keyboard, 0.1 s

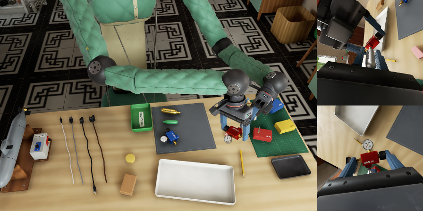R 264 790 552, 14 96 -26, -63 28 72, 82. L 305 776 579, -64 30 -70, 8 94 33, 31. Camera 920, -1 76 65, 100 2 0

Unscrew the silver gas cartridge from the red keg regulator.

R> x10 L> k7 e3 l8
